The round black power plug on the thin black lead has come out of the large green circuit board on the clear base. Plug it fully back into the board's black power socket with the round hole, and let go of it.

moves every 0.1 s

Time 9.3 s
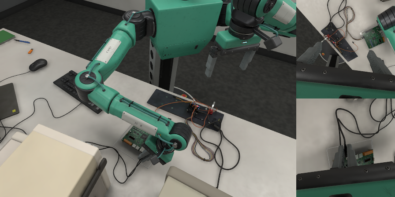C548 R495689340441581504429446545008e449631386 L561601369500600500404500472110e626585422

R505501499
hold
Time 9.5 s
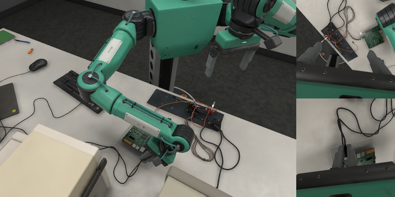C548 R496690339441580505430446546008e451631385 L561601369500600500404500472110e626585422

hold
hold
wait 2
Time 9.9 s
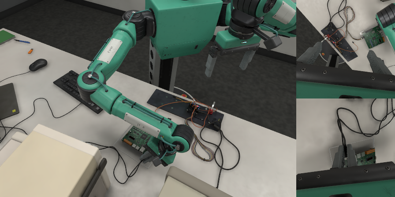C548 R496690339441581504429446546008e450631385 L561601369500600500404500472110e627585422

R501503500500501498500
R501506500500501497500e502499499
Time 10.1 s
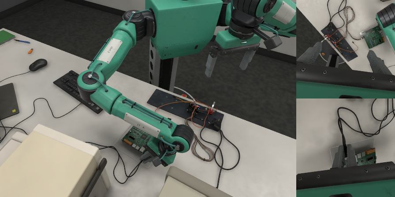C548 R496690339442581505429447546008e450631386 L561601369500600500404500472110e627585422

R502510500501501496500e502497499
R503511499501501496500e502496499
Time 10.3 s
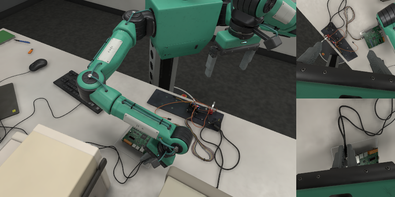C548 R496692339443582505428448546008e450630385 L561601369500600500404500472110e627585422

R502508500500501497500e502498499
R501503501500500498500e502498499
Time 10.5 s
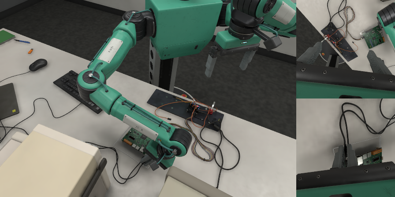C548 R497695338446584506427450547008e450630385 L561601369500600500404500472110e626585422

R501501502e502497499
Re501500500
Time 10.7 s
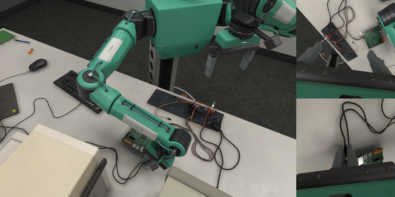C548 R497695339447584506427450547008e450629385 L561601369500600500404500472110e627585422

hold
hold
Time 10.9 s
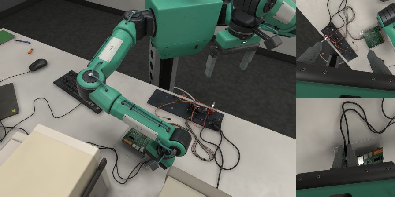C548 R497695339447584506427450546008e450629385 L561601369500600500404500472110e627585422

R501500502
R501500503e504496498
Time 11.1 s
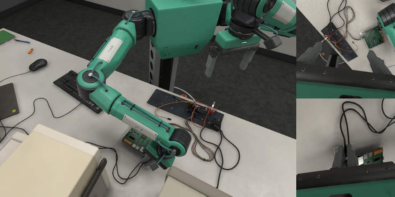C548 R497696339447584506427450546008e450629385 L561601369500600500404500472110e627585422

R502500504e504493498
R503499505e504494498
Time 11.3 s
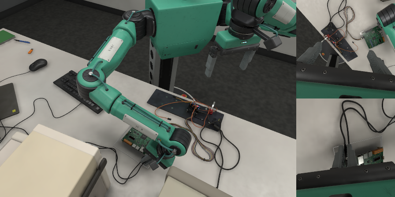C548 R497696339446584506427450546008e451627385 L561601369500600500404500472110e627585422

R504499506e504493498
R504499505e505495498
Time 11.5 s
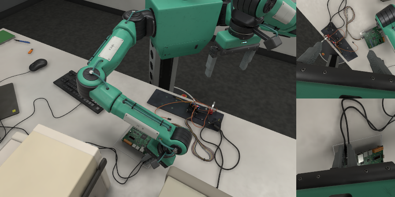C548 R498696341446584506427450546008e451625385 L561601369500600500404500472110e627585422

R502498504500500500500e505497498
R501499502
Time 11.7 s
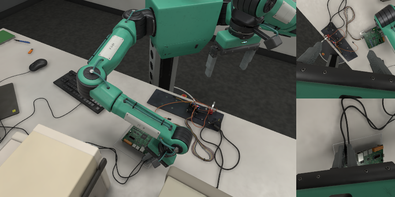C548 R498696341446584506427450547008e451624385 L561601369500600500404500472110e627584422

hold
hold
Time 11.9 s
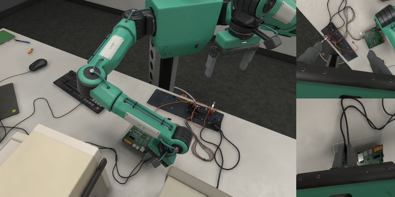C548 R498696341446584506427450546008e451624385 L561601369500600500404500472110e627585422

R501499502500500500508
hold
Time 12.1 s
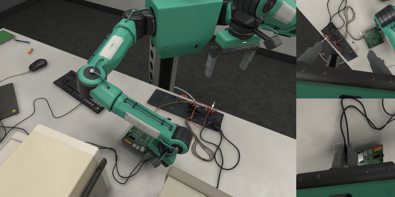C548 R499696341446584506427450546016e452624385 L561601369500600500404500472110e627585422

R500499501
hold
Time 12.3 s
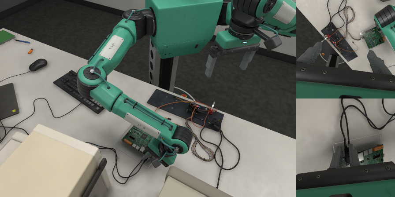C548 R499696341446584506427450546016e451624385 L561601369500600500404500472110e627585422

R501497501
R504494501e505495498
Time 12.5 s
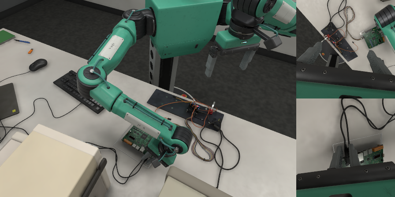C548 R499696341446584506427450546016e451624385 L561601369500600500404500472110e627585422

R507487502500500500508e507484497
R510478504e510475497
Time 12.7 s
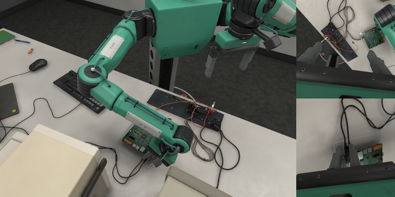C548 R500694341446584507427450546024e453621384 L561601369500600500404500472110e627585422

R513468508e511464498
R514461513e511458500
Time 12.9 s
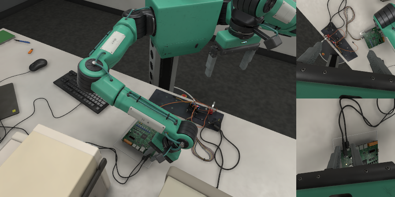C548 R503687343446584506427450546024e455613384 L561601369500600500404500472110e627584422

R512457516e507461503
R511457517e505464505
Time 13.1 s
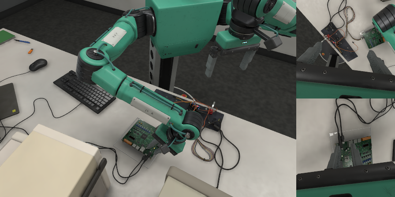C548 R505680345446584506427450546024e456604384 L562601369500600500404500472110e627585422

R509465515e506473504
R506475510e505481503
